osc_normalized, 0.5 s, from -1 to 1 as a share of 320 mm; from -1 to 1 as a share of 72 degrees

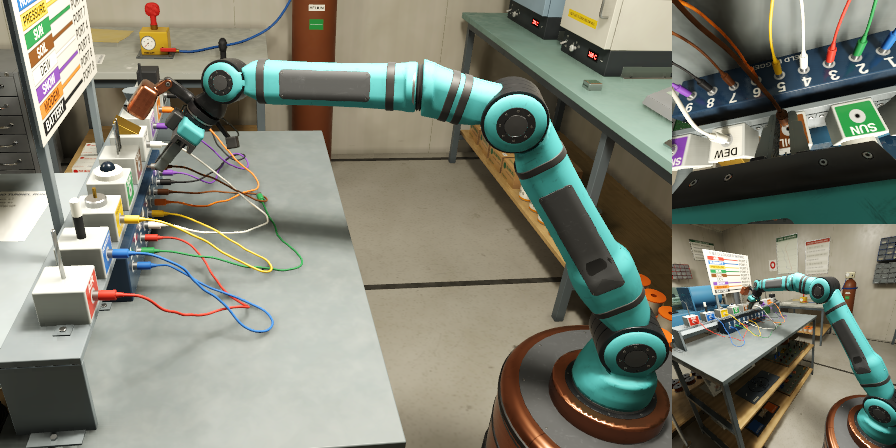R 1070 -202 974, 64 2 -77, -3 100 -1, 13. Base. Camera 842 980 1521, -10 -86 -51, -99 9 4

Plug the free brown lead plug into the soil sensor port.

[0.000, 0.001, -0.001, 0.000, 0.000, 0.000, 1.00, 0.000, 0.000, 0.000]
